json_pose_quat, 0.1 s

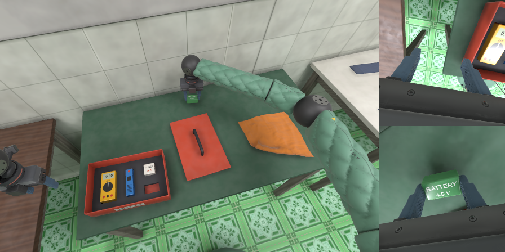R 957 -32 45, 0 0 -100, -22 -98 0, 57. L 604 584 170, 0 0 -100, -6 -100 0, 69. Base. Camera 305 137 801, 53 -12 -84, -26 -97 -3
{"right": {"position": [0.957, -0.032, 0.045], "rotation": [0.002, 0.994, -0.111, 0.001], "gripper": 0.057}, "left": {"position": [0.604, 0.584, 0.170], "rotation": [0.001, 1.000, -0.028, -0.001], "gripper": 0.069}, "base": [0.000, 0.000, 0.000]}

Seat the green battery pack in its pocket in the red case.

{"right": {"position": [0.941, -0.021, 0.093], "rotation": [0.002, 0.994, -0.111, 0.000], "gripper": 0.047}, "left": {"position": [0.604, 0.584, 0.171]}}
